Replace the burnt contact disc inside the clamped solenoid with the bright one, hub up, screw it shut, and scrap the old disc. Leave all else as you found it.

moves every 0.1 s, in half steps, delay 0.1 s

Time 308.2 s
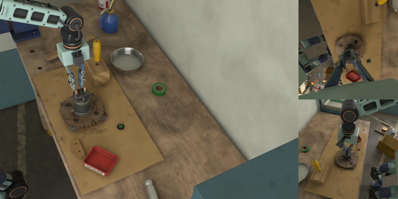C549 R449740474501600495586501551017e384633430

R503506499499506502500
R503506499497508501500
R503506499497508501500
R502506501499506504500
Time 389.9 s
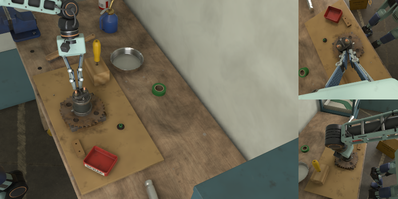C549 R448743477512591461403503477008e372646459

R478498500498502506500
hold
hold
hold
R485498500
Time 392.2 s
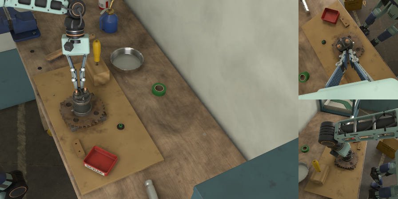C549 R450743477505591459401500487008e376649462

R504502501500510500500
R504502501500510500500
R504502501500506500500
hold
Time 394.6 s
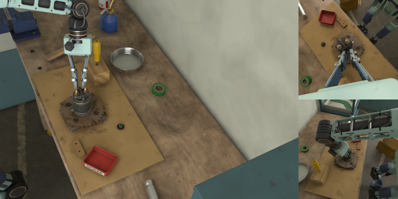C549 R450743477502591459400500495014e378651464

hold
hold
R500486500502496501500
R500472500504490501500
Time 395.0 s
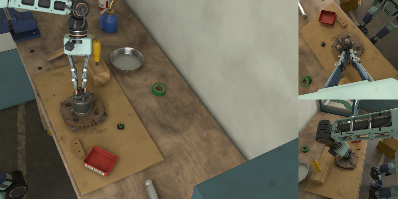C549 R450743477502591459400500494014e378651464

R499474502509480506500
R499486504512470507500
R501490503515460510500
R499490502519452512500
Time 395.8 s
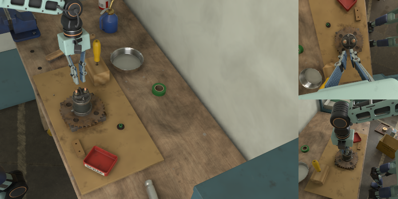C549 R450736479506599485420496440014e377638446

R499490504520448514500
R499492504517450511500
R499496504510456506500
R499498502503462503500
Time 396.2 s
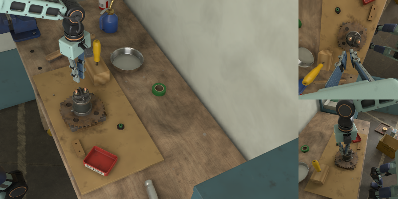C549 R450734479501600500448500414014e380634436

R500502500499460502500
R500502500500452500500
R500500500500446500500
R500500500500442500500
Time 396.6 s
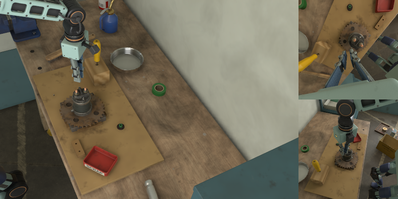C549 R450734480500600500479500402014e381633434

R500500500500442500500
R501500498499440502500
R500500500499440502500
R502500501500442500500
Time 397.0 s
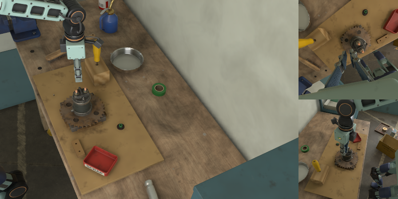C549 R450734479500600500524500403014e382633433

R500498500500444500500
R500500500500446500500
R500500500500454500500e499500502
R500500500500462500500
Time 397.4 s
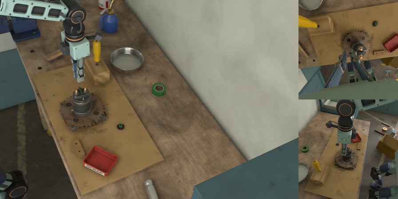C549 R450734480500600500561500421014e384633432

R498500499500458500500
R501500498500452500500
R500500500501446503500
R498500499499442502500
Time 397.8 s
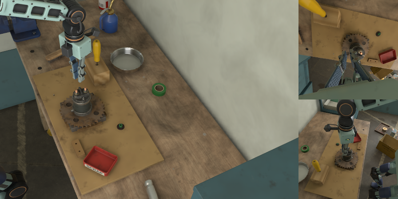C549 R450734479500600500584500445014e383633431

R499502497500440500500
R499500497500440500500
R501500498500442500500
R501500498500442500500
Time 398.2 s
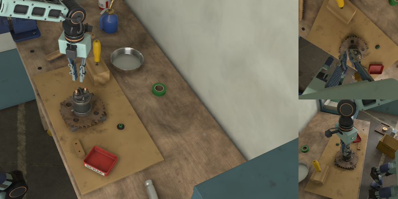C549 R449734479500600500599500487014e385633430

R499500497500440500500
R499500497499440502500
R498500499501442503500
R501500498502442501500
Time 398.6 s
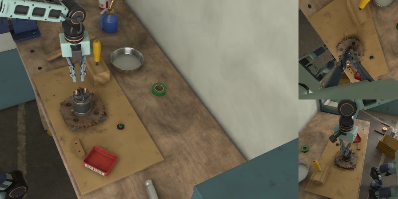C549 R449734479500600500595500532014e385632429

R499500497500446500500
R499500497500452500500
R500502500503454503500
R499502497505454504500
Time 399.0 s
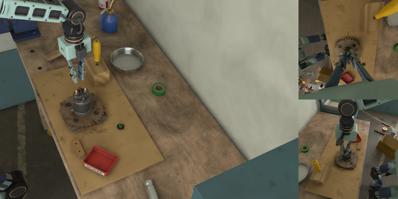C549 R449734478500600500575500566014e386632427

R498504495511454511500
R497504492515452517500
R497506490517454517500e524508499
R497506492517456517500
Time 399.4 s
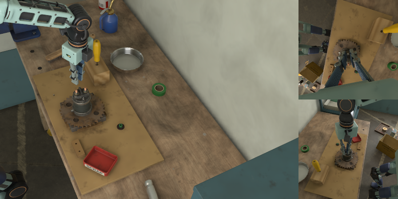C549 R449735477490599507548499588014e389633425

R496506494515460517500
R498506493513460516500
R497506492515456517500
R497504492515458517500
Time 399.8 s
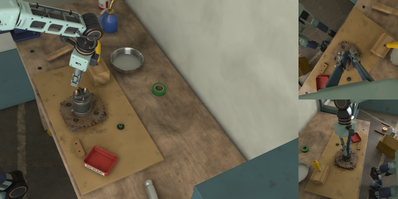C549 R448736475475596512519493598014e396635426

R498504495511472511500
hold
R498500499
hold
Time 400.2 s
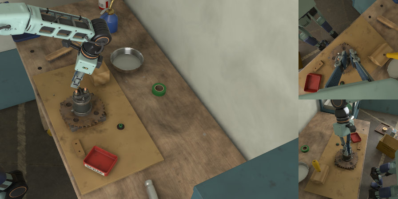C549 R448737474466593513503487599014e401638426

R500500500500500500495
hold
hold
hold
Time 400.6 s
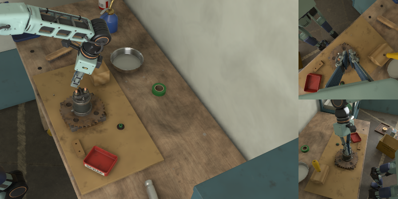C549 R447737474466593513503487599008e401637426

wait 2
R500502500
R500508500
R500512500
R500512500
R500510500
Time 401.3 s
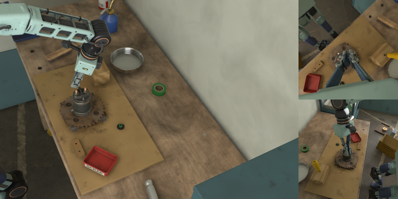C549 R448738474467593513503487599008e401638426

R500512500
R500510500
hold
hold
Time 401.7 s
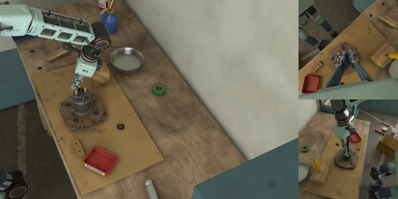C549 R448740474466593513503487599008e402638426

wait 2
R501500503
hold
R499502502
hold
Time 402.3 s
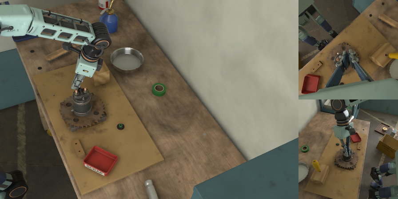C549 R448740475466593513503487599008e402638427

R500502500
R500502500
R500504500
hold
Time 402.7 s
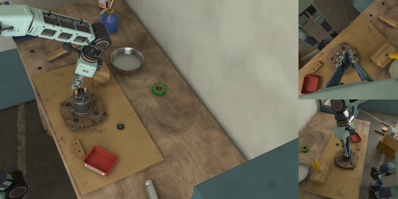C549 R448741475466593513503487599008e403638427

R500500500
hold
hold
hold
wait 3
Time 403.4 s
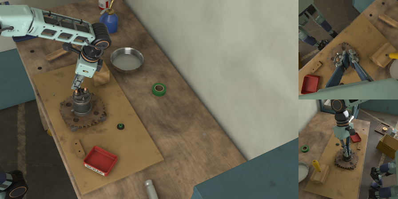C549 R448741475466593513503487599008e403639427

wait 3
R502500501
hold
R503500499
hold
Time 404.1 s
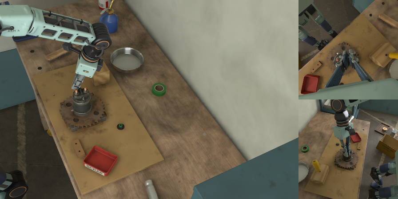C549 R448741475466593513503487599008e403639427

R503500499
R502500501
R502500501
R502500501
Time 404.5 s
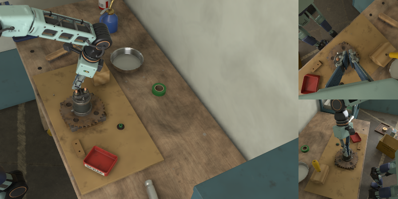C549 R448741475466593513503487599008e403639427

hold
R504500500
hold
hold
R502500501
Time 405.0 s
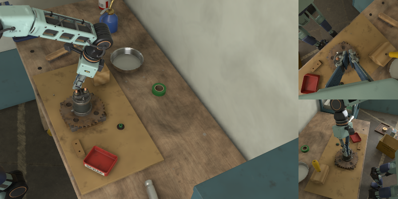C549 R449741475466593513503487599008e404639427

hold
hold
R503500499
hold
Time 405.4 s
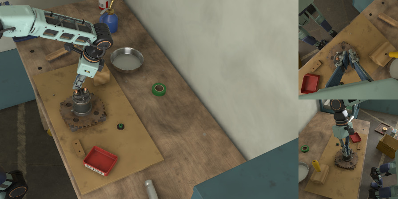C549 R449741475466593513503487599008e404639427

R503500499500500500492
hold
R503502499
hold
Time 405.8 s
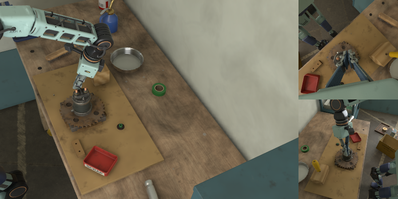C549 R449741475466593513503487599004e404639427

hold
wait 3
R503500503
R502500505
hold
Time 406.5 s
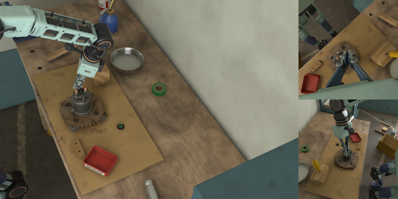C549 R449741475466593512503488599003e404639427

R502500507500500500500
R503500510
R502500512
hold
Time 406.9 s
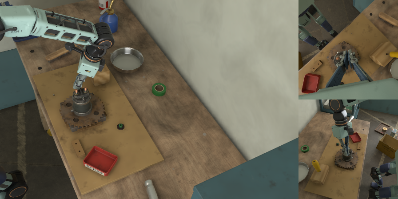C549 R449741475465593511503489599003e404640428

hold
R502500512
R501500513
R500498515
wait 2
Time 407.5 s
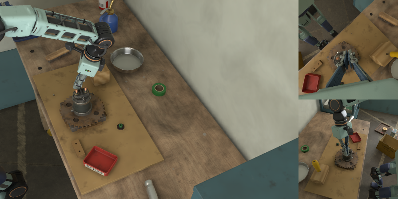C549 R449741475465593511503490599003e405640428

R502498518
R501498520
R500500522
hold
R500498522
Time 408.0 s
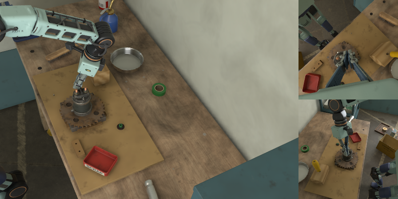C549 R449741475465593510503490599003e405640428

hold
hold
R499498523
R500498526
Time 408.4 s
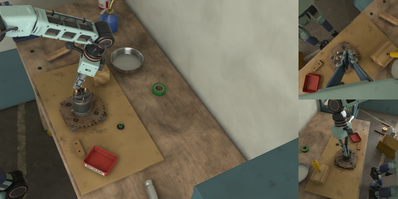C549 R449741475465593510503491600003e405640429

hold
R500496528
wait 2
R499496530
hold
R498496532
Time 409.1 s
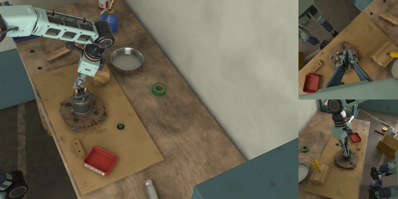C549 R449741475465593509504491600003e405640429

R497496533
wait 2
R497496533
R499496536
hold
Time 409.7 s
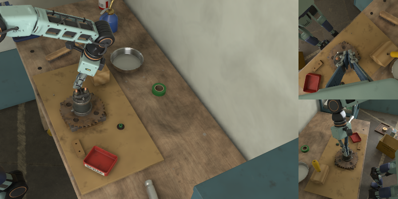C549 R449741475465593509504492600003e405641429

hold
hold
hold
R498496538
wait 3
R497496540
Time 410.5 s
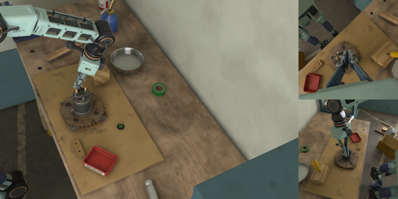C549 R449741476465593509504492600003e405641429

hold
hold
R497496540
hold
hold
R496496542
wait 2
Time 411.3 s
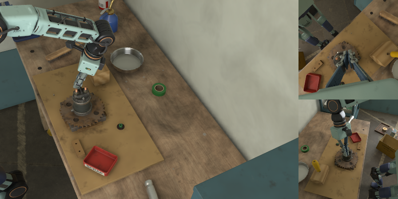C549 R449741476465593508504493600003e405641430

hold
hold
R496496543
hold
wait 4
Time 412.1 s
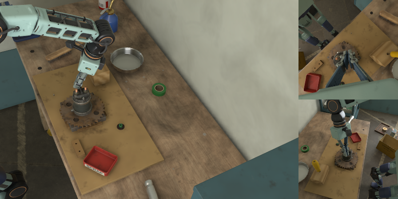C549 R449741476466594508504493600003e405641430

R496496543
R495496545
hold
hold
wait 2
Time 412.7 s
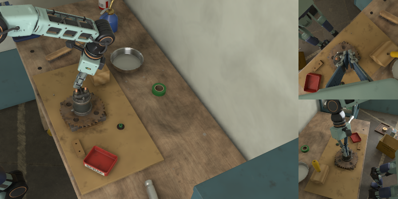C549 R449741476466594508504493600003e405641430

R495496545
hold
hold
hold
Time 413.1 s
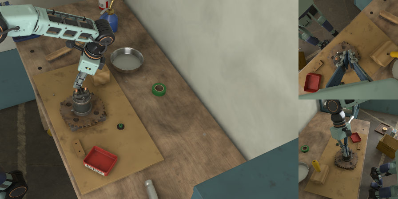C549 R449741476466594508504493600003e405641430

hold
R494496547
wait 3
R494496547
hold
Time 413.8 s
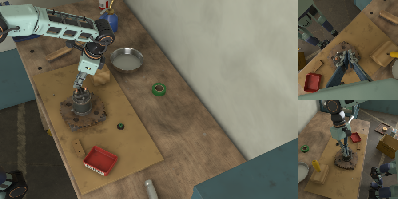C549 R449741476466594508504493600003e405641430

R496494548
hold
hold
hold
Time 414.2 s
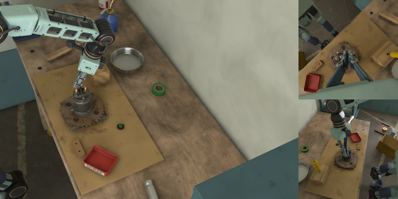C549 R449741477465593508504493600003e405641430

hold
hold
hold
hold
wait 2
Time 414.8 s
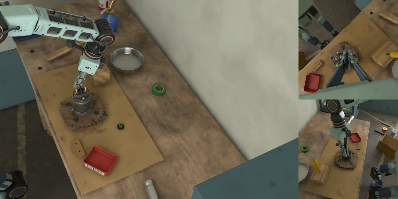C549 R449741477465593508504493600003e405641430

R495496545
hold
hold
hold
R495494545
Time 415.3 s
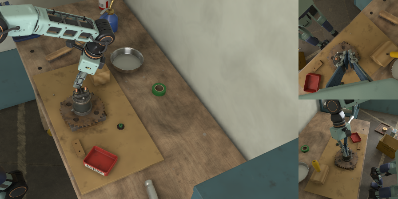C549 R449741477466594508504493600003e405641430

hold
hold
hold
R495494545
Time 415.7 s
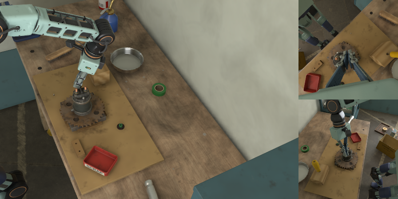C549 R449741477466594508504493600003e405641430

hold
R494494547
hold
hold
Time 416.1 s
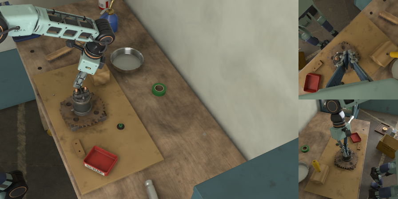C549 R449741477465594508504493600003e405641430

hold
hold
hold
hold
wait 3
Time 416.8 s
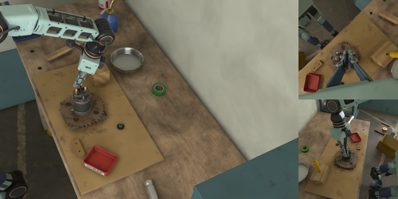C549 R449741477466594508504493600003e405641430

R495496545
hold
hold
hold
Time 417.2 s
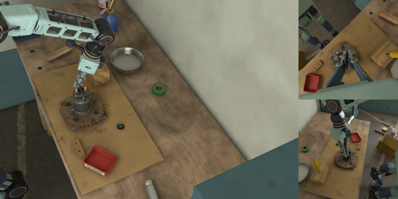C549 R449741477466594508504493600003e405641430

hold
hold
hold
R495496545
hold
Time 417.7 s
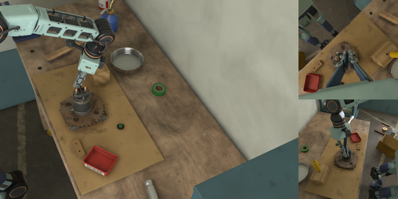C549 R449741477466594508504493600003e405641430

R497494546
hold
hold
R496498533
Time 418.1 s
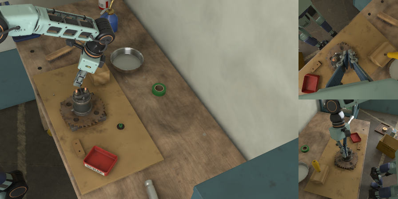C549 R449740482466593512503489599003e405641430

hold
hold
R499500497
hold
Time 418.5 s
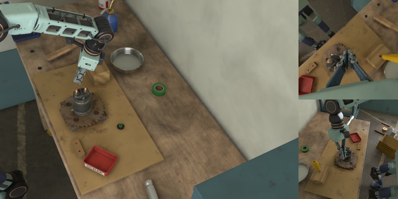C549 R449741483466593513503488599003e405641430

R500500496
hold
R499500497
R499500497
